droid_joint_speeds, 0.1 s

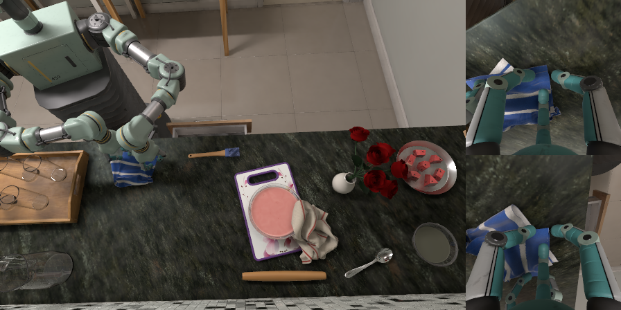R joints 97 0 -92 83 -118 104 112, 481 98 928, 3 4 -100, -48 88 2, 28, tips 0 -22 147, 19 11 147, -19 11 147. L joints 86 34 -77 84 -135 124 83, 559 200 927, -3 -4 -100, 23 97 -5, 30, tips 0 23 147, 20 -12 146, -20 -11 146. Torso joints 306. Base. Camera 1025 393 1899, -34 11 -93, 39 92 -4

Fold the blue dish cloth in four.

[-0.02, 0.00, -0.01, 0.00, -0.01, -0.01, 0.01, 0.80, 0.000, 0.000, 0.000, 0.000, 0.000, 0.000, 0.000, 0.000, 0.000, -0.02, 0.00, 0.00, 0.00, -0.01, -0.02, 0.01, 0.79, 0.000, 0.000, 0.000, 0.000, 0.000, 0.000, 0.000, 0.000, 0.000, 0.000, 0.000, 0.000, 0.00]
